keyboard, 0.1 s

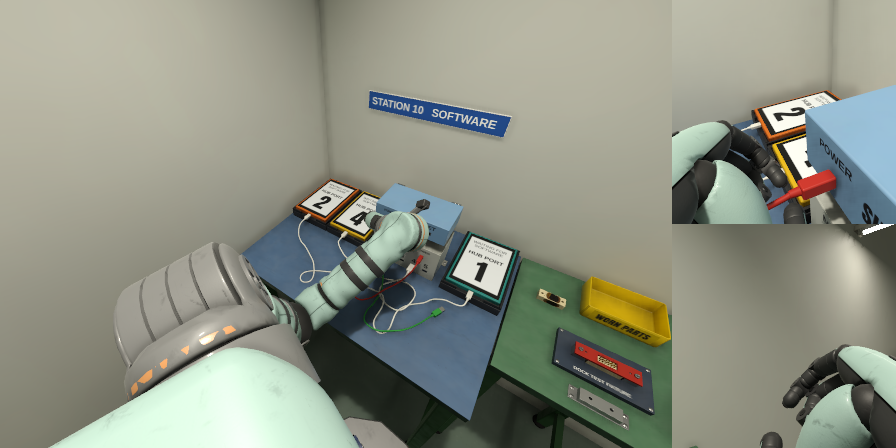R 502 414 -2, 44 54 72, 86 -48 -17, 14, tips 14 21 91, 14 58 91, 5 36 63. L 109 508 531, 36 79 50, 81 0 -59, 8, tips 14 -24 91, 15 -54 92, 5 -36 62. Base. Head 55 42. Camera 672, -2 68 73, 100 4 0

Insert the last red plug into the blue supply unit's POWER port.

R> x1 L> x1 thumb 0 -2 0 index 0 1 0
